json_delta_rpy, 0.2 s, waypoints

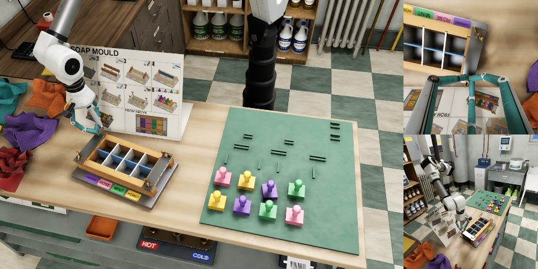R -101 -781 81, 0 0 -100, -100 -5 0, 1, tips 0 -11 197, 4 1 194, -3 5 195. Base. Camera 708 -1007 914, -49 42 -76, 70 71 -6

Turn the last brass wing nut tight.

{"arm": {"position": {"x": -2.8, "y": 3.6, "z": -0.4}, "rotation": {"roll": 0.1, "pitch": 0.0, "yaw": -30.9}, "grip": 0.00, "thumb": {"thumb_x": 0.0, "thumb_y": 6.0, "thumb_z": -1.0}, "index": {"index_x": -3.0, "index_y": -0.5, "index_z": 0.0}, "middle": {"middle_x": 2.0, "middle_y": -4.5, "middle_z": 0.0}}, "base": {"forward": 0.0, "left": -0.2, "turn_left": 0.0}}
